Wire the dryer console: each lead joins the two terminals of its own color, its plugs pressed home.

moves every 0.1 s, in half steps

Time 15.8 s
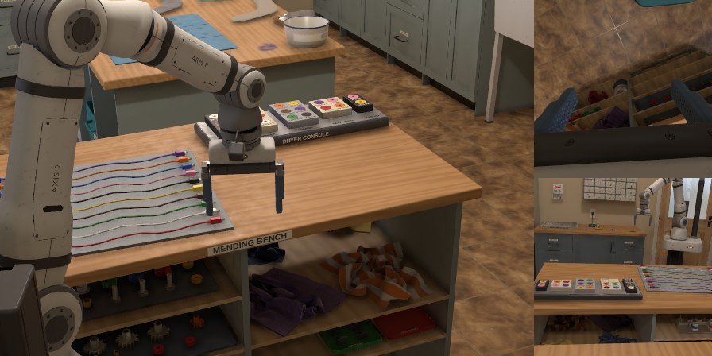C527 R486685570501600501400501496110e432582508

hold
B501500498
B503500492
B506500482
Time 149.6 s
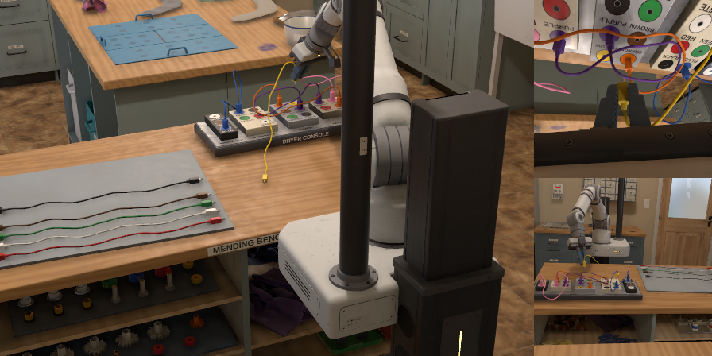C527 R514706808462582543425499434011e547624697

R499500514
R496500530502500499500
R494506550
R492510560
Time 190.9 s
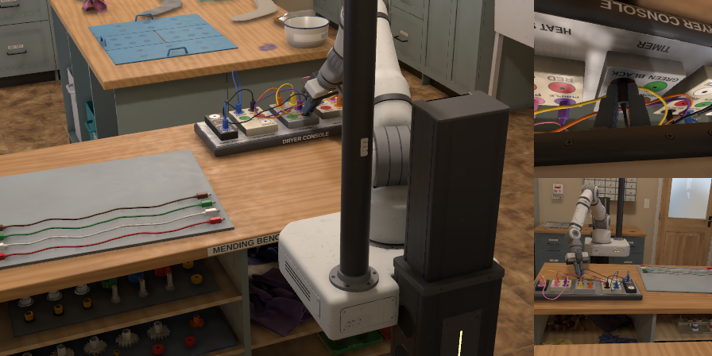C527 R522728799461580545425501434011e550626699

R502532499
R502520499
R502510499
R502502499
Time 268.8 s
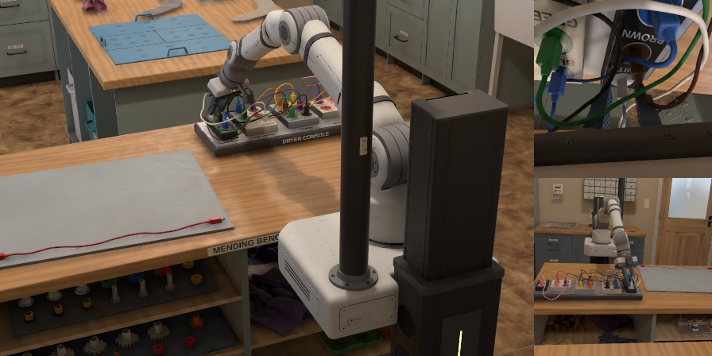C527 R457725798462582543425500434026e517639696

R516440472496496498500
R518424460493492495500
R516424443490490490500
R512436424484486484500
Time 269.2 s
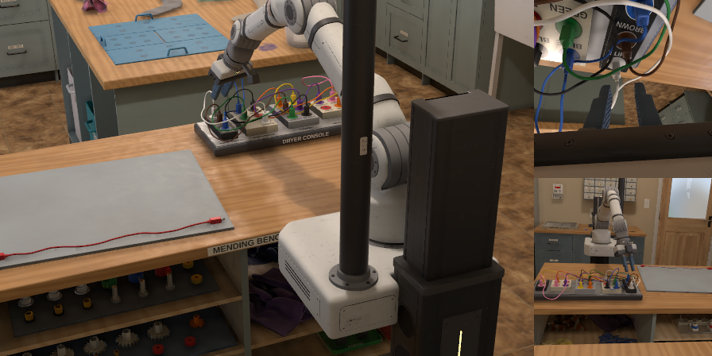C527 R461710790463585537429500430026e520626690

R505454403480480477500
R500476387478476473500
R494490377476474470500
R490496370475472468500
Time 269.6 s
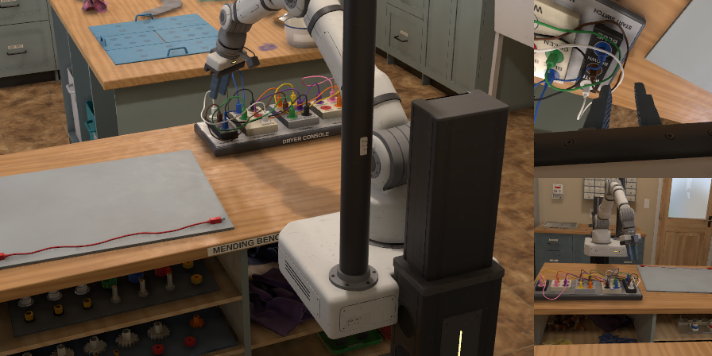C527 R461704766476595518441501419026e518615680

R489500368478472466500
R492500369480472465500
R490500370481472463500
R489500371483472462500
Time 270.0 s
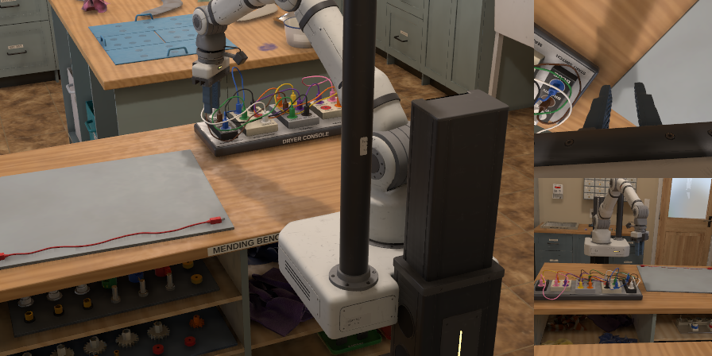C527 R459703738499600501460501409026e512609670

R488500369485472462500
R489500368487472461500
R490500370489472460500
R487500372492474461500
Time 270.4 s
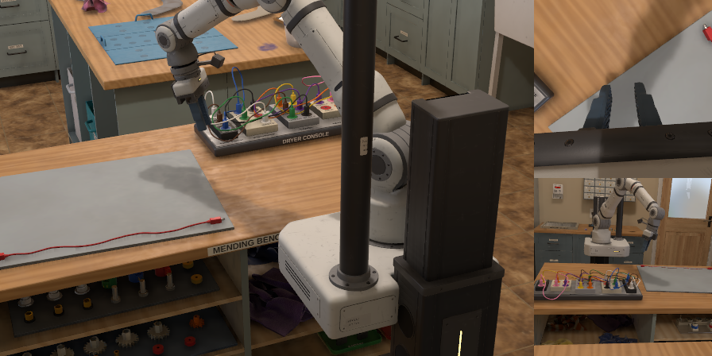C527 R456703710528596495480501402026e504607658

R487502372493474460500
R488506373493474460500
R489518384496474461500
R489534400500474463500
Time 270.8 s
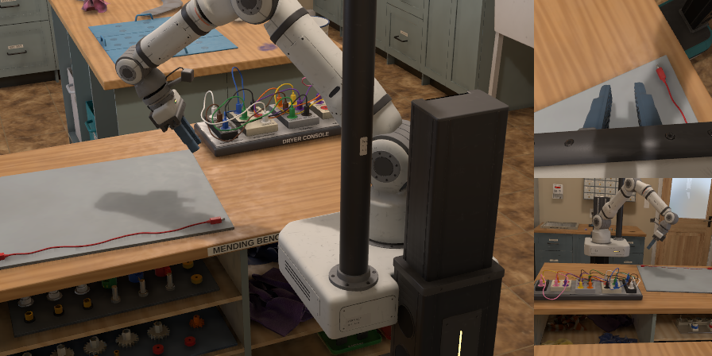C527 R454705683555583500500501400026e493609646

R492554417501476465500
R492574433502476467500
R494582448504478470500
R496576456506482474500
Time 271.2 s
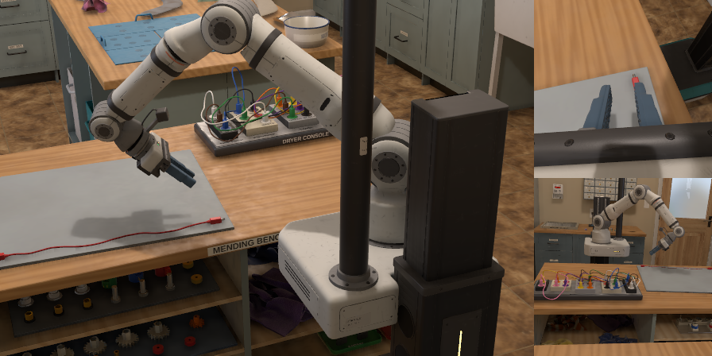C527 R452720667573567514518500402026e478622638

R498558464504486479500
R498540476502490487500
R499522489501494493500
hold
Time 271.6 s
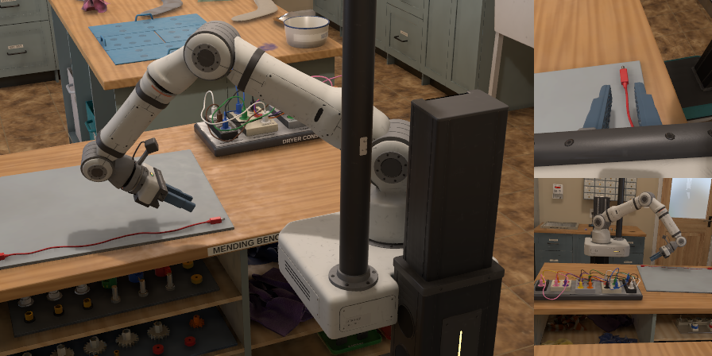C527 R451729662579558521526500403026e471632634

hold
R500500500
hold
hold
R511506503
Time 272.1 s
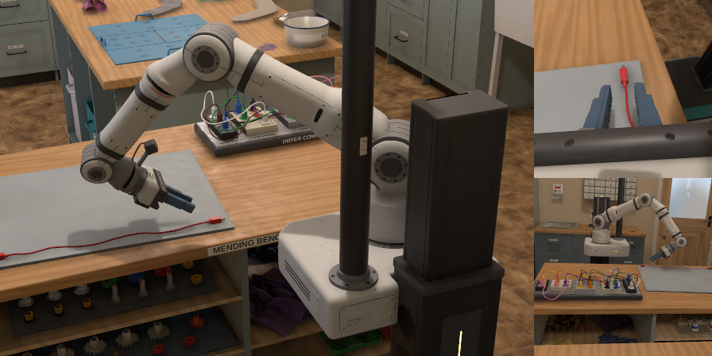C527 R451730662579558521526500403026e470632634

R524516505500498500500
R539528508500496500500
R548536512500496500500
R545536511500496500500
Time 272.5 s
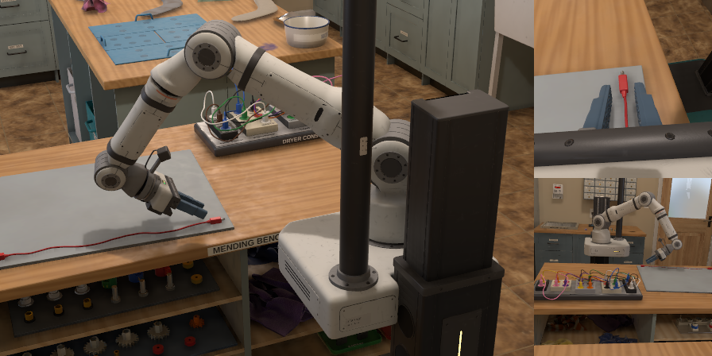C527 R459735664579557523528500404026e471631635

R534532508
R521524504
R509514504
R504506502
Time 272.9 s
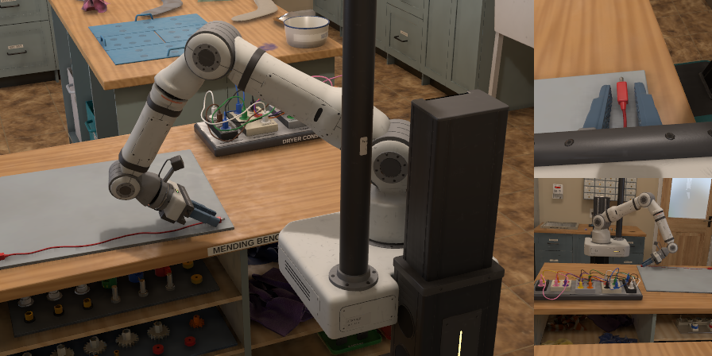C527 R464741665578557524529500404026e471632637

hold
hold
hold
R500502500500500500474
hold
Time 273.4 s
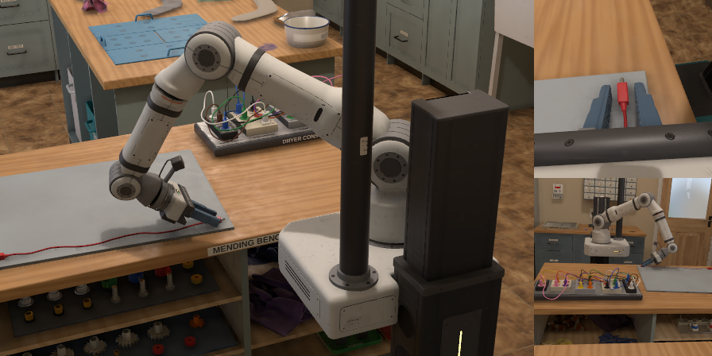C527 R464741665579557524529500404025e471632637

hold
hold
hold
hold
R500496500
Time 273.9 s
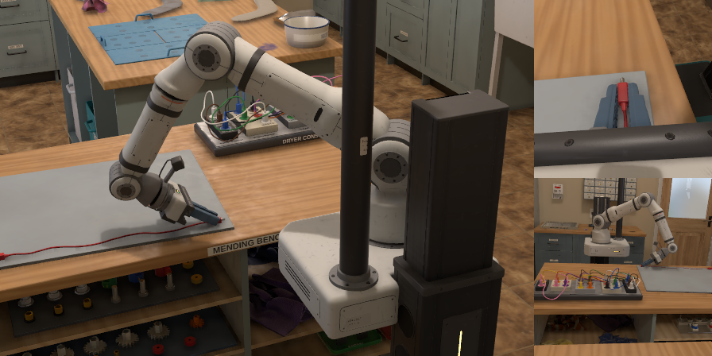C527 R464741665579557524529500404011e471632637

R502488499499500503500
R505470501499504505500
R510448510498508508500
R517426522496514516500
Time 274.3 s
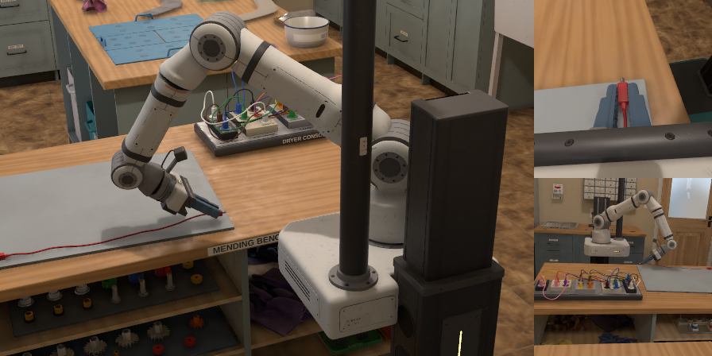C527 R465735666577560521526500404011e475626637

R527408531494520526500
R536396539494524531500
R542394545495526535500
R550406555496526534500
